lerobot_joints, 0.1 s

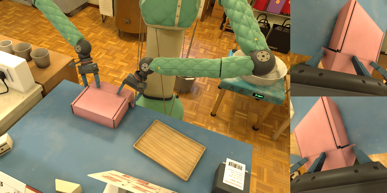R joints 63 84 -104 132 33 -36 98, 521 -380 66, 46 26 -85, -32 -84 -44, 85. L joints 70 21 -104 115 39 -56 102, 577 -178 66, 27 -45 -85, -15 -89 43, 88. Torso joints 796. Camera 1379 -34 888, -71 -4 -71, -11 99 5
{"right_j1.pos": 63.1, "right_j2.pos": 83.5, "right_j3.pos": -104.5, "right_j4.pos": 131.5, "right_j5.pos": 33.0, "right_j6.pos": -35.8, "right_j7.pos": 98.3, "right_grip.pos": 77, "left_j1.pos": 69.6, "left_j2.pos": 21.5, "left_j3.pos": -104.3, "left_j4.pos": 114.7, "left_j5.pos": 39.2, "left_j6.pos": -55.7, "left_j7.pos": 102.4, "left_grip.pos": 80, "t1.pos": 796.2}

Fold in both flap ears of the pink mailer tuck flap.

{"right_j1.pos": 61.2, "right_j2.pos": 84.0, "right_j3.pos": -104.1, "right_j4.pos": 130.4, "right_j5.pos": 29.6, "right_j6.pos": -29.4, "right_j7.pos": 102.4, "right_grip.pos": 75, "left_j1.pos": 67.1, "left_j2.pos": 23.0, "left_j3.pos": -102.8, "left_j4.pos": 114.4, "left_j5.pos": 37.1, "left_j6.pos": -51.0, "left_j7.pos": 103.0, "left_grip.pos": 77, "t1.pos": 795.9}
